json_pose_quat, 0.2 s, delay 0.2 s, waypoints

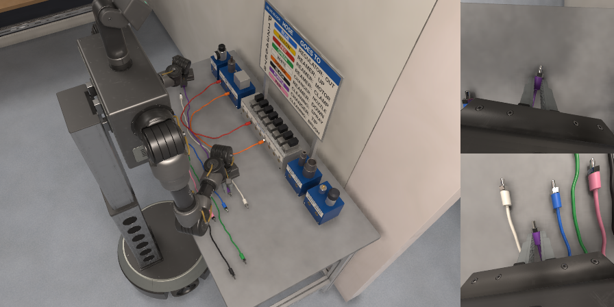R 311 -177 14, 0 -26 -97, -100 0 0, 14. L 389 504 15, 8 31 -95, 97 -23 0, 13. Base. Camera -50 -907 1437, 26 51 -82, 89 -45 0
{"right": {"position": [0.311, -0.177, 0.014], "rotation": [0.093, 0.702, -0.700, 0.092], "gripper": 0.014}, "left": {"position": [0.389, 0.504, 0.015], "rotation": [0.099, -0.775, -0.611, -0.128], "gripper": 0.013}, "base": [0.000, 0.000, 0.000]}

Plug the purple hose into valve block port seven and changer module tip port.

{"right": {"position": [0.301, -0.183, 0.041], "rotation": [0.095, 0.703, -0.699, 0.091], "gripper": 0.000}, "left": {"position": [0.372, 0.496, 0.043], "rotation": [0.097, -0.772, -0.615, -0.129], "gripper": 0.000}}
